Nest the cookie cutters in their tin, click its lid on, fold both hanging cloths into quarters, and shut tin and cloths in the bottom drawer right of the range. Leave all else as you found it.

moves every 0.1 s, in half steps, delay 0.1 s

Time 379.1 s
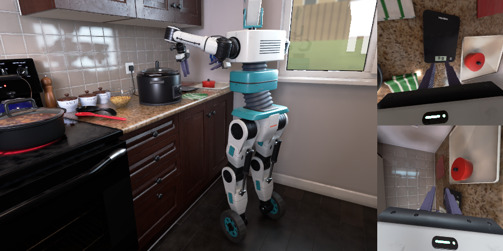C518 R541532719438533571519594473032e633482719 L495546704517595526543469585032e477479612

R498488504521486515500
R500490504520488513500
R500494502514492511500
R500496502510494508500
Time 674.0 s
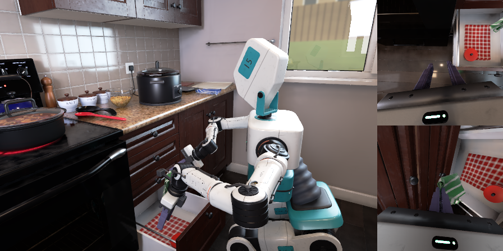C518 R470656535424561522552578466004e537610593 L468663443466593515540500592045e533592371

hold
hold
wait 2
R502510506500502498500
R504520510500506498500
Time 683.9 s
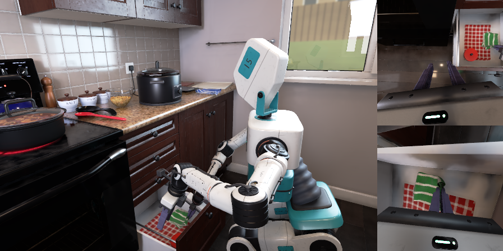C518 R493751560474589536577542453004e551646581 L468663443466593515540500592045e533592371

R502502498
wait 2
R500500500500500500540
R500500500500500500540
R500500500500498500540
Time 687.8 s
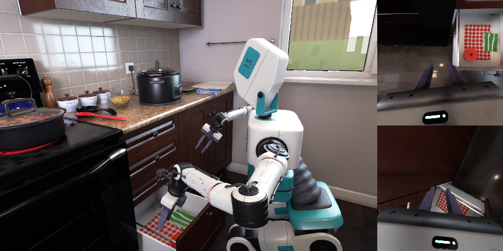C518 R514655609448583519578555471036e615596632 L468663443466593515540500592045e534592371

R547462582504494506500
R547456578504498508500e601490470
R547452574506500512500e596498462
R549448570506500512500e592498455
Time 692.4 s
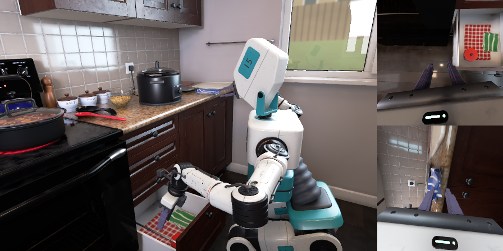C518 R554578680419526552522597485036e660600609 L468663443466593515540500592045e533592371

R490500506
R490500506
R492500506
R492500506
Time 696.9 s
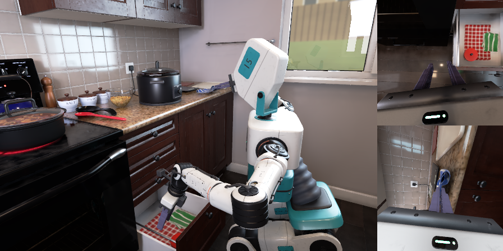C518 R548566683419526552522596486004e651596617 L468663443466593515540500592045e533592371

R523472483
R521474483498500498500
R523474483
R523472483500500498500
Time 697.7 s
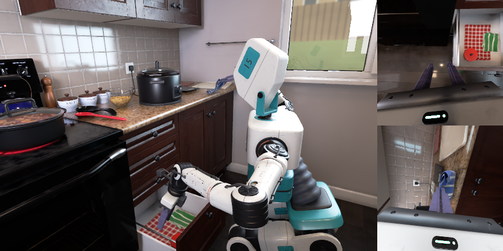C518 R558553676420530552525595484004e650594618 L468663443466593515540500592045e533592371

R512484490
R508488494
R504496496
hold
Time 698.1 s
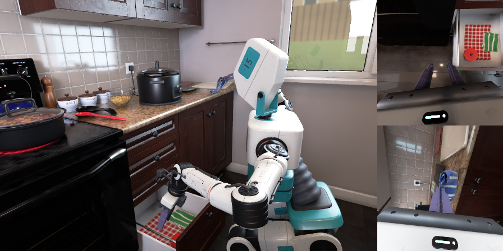C518 R560551674420530552526595484004e649593618 L468663443466593515540500592045e533592371

hold
hold
R513498486498498498500
R525502473496496494500
R527518465494494492500
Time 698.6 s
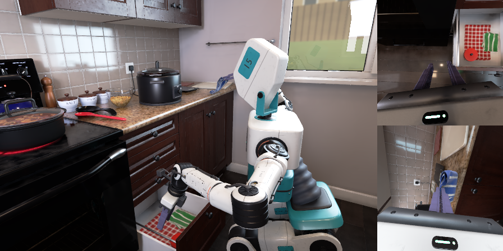C518 R561551673420531551526595484004e650593618 L468663443466593515540500592045e533592371

R519538463492492490500
R513556464492492488500
R505572468493490486500
R497584474493490484500e521524481 Le500498500
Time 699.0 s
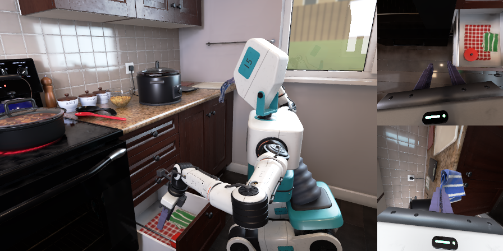C518 R566560664420540545535592481004e656597613 L468663443466593515540500592045e533592371

R489592478491490484500
R485594477491490486500
R483594475493490486500
R477588469495492486500
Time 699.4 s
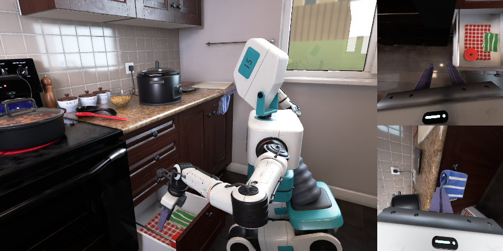C518 R563581659422551536546586478004e661601608 L468663443466593515540500592045e533592371

R473582465495494486500
R468578459495494486500
R460574454495494486500
R456568452495496486500e492494512
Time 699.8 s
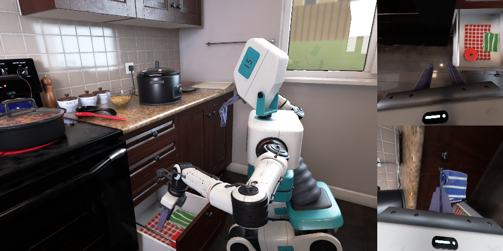C518 R557597652426559531555581478004e662602606 L468663443466593515540500592045e533592371

R454568450494496488500
R454568448494496488500
R454568448494496488500
R454566448494496488500
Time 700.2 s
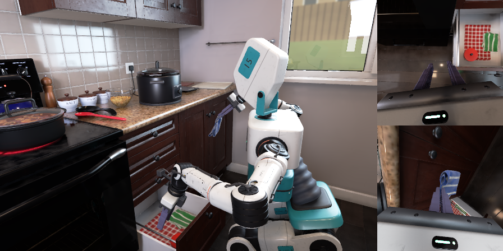C518 R547613641431567526563574476004e660599609 L468663443466593515540500592045e533591372

R454566450496496488500
R456566450496496488500
R456564448494496488500e444492544
R454560444494498488500
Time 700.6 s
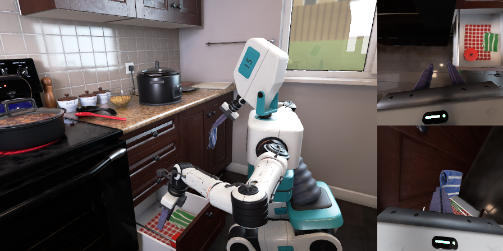C518 R537628629437574522570567476004e652594616 L468663443466593515540500592045e533591372

R452554442496500490500
R452546436496500494500
R453538432496500496500
R453528426498502498500
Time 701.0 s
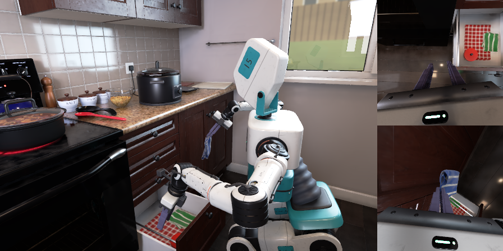C518 R525641614443580518576560474004e631594628 L468663443466593515540500592045e533591372

R453522424498504500500
R451520422496504500500
R451520422496504500500
R451520422496504500500e378510501
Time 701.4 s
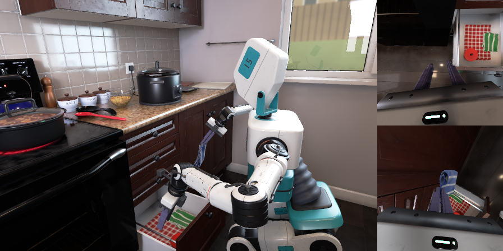C518 R515646599443580518575559471004e612595633 L468663443466593514540500592045e533591372

R451520422
R449520422498504502500
R451522422496504502500
R451522422496504504500
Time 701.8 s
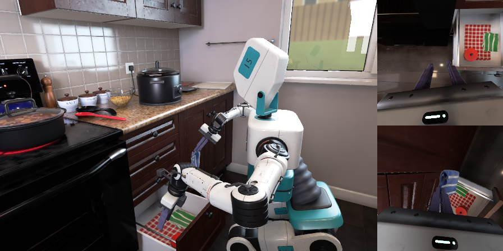C518 R502651580444581519574559467004e578600629 L468663443466593514540500592045e533591372

R451526424496504504500
R449530426496504508500e414524449
R449530426496506510500e422524447
R449532426496506512500e430530443
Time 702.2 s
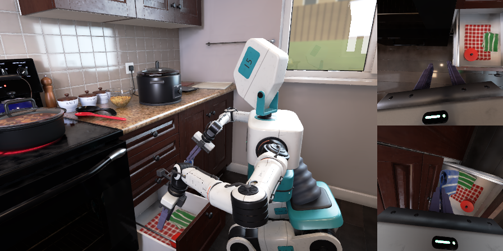C518 R492656565442579519571561464004e562604621 L468663443466593514540500592045e533591372

R449534428496506512500
R449534428494504512500
R451532430494504512500
R454530436496504512500
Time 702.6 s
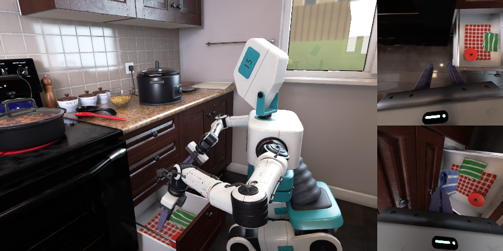C518 R480664549436575519564565458004e548612607 L468663443466593514540500592045e533591372

R460526444496504512500
R472520459496504508500
R481512471498502506500
R489506486
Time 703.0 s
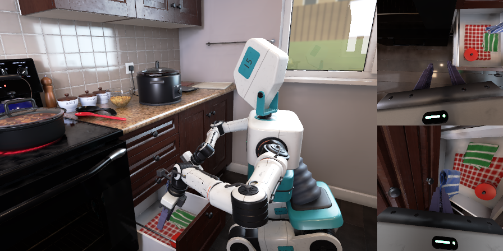C518 R472670536432570520557568454004e541618594 L468663443466593514540500592045e533591372

hold
hold
hold
hold
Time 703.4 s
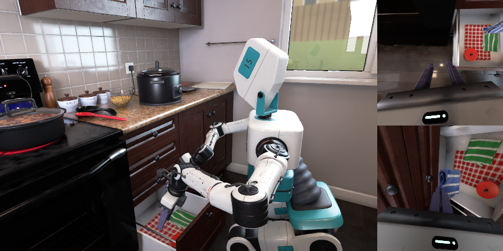C518 R470671534431569519556569454004e540619593 L468663443466593515540500592045e533591371

hold
hold
hold
hold
hold
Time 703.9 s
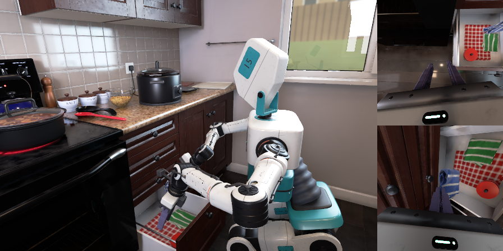C518 R470671535431569519556569454004e540619593 L468663443466593515540500592045e533591371

hold
hold
R496510500500502500500
R492522500500502502500e498504494
R488532500502502504500
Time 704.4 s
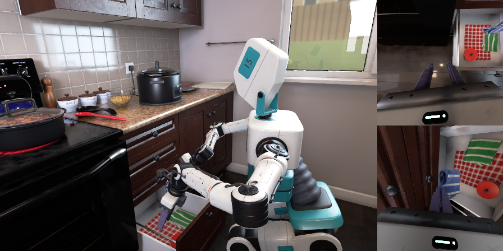C518 R470671535431569520556569454004e540619592 L468663443466593515540500592045e533591371

R484540501502502504500
R480546501502502504500
R480550501502502504500
R480550501502504504500
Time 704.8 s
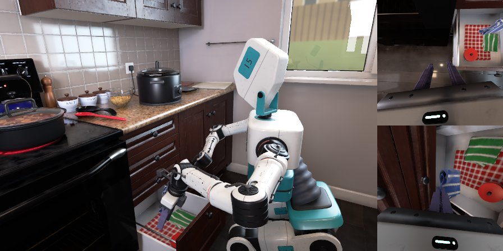C518 R466681535429567523553572454004e540624588 L468663443466593515540500592045e533591371

R480552499502504504500
R478550501502502504500
R476548503502502504500
R476546507502502506500e499516478
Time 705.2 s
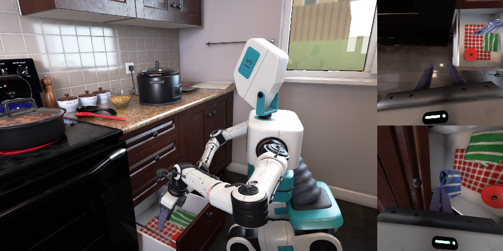C518 R461693535428564526550574454004e540630583 L468663443466593515540500592045e533591372

R472544507502502506500
R468542511502502504500
R465538513502502506500
R465538515502502506500
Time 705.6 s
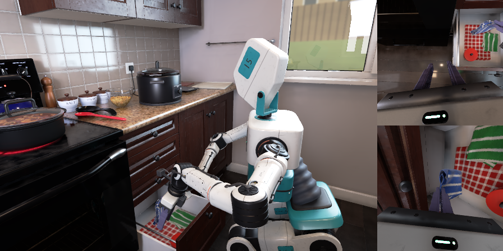C518 R454703538426561529546577455004e540634577 L468663443466593515540500592045e533591372

R465538517502502506500
R463536517502502506500
R463536517504502506500
R467532515504502506500
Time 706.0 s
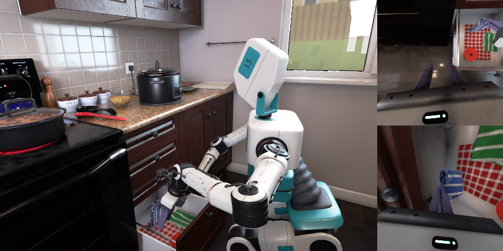C518 R447710541424557531542579456004e540637572 L468663443466593515540500592045e533591372

R472528511502502506500
R478522509
R486514505
R494506504500500502500
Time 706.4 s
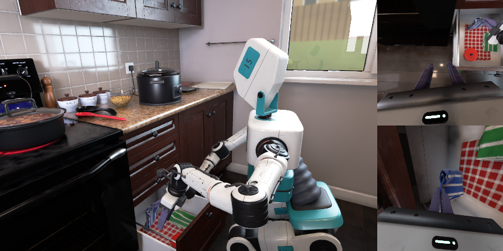C518 R440717544423554533538582457004e541640563 L468663443466593515540500592045e533591372

hold
hold
hold
hold
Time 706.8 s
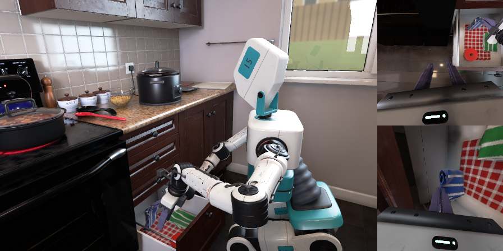C518 R440718544422553533538582457004e541641561 L468663443466593515540500592045e533591372

hold
hold
hold
hold
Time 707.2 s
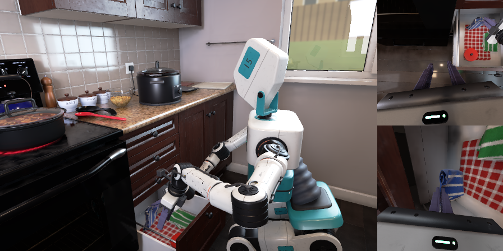C518 R440718544422553533538582457004e541641562 L468663443466593515540500592045e533591371

R500506500
R500514500500500498500
R502520496
R504522496500500498500
R510522494498498496500
